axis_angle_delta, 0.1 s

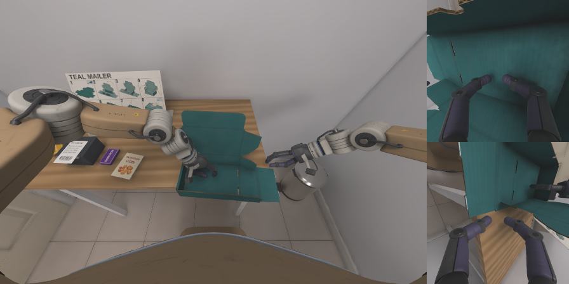R 388 -241 916, 5 74 -67, 4 67 74, 21, tips 0 -19 146, 0 19 147. L 349 19 882, -3 -41 -91, 7 91 -41, 19, tips 0 16 144, 0 -20 147. Base. Head 0 52. Camera 90 -2 1435, 62 0 -79, 0 -100 0

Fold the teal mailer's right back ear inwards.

right position: 1.7 -0.1 -0.6; gripper: 1.0; thumb: 0.0 0.6 0.0; index: 0.0 -0.6 0.0
left position: 0.0 0.3 -1.0; rotation: 0.84 0.45 0.29 0.2; gripper: 4.7; thumb: 0.0 2.7 0.6; index: 0.0 0.0 0.0
base: 0.0 0.0 0.0
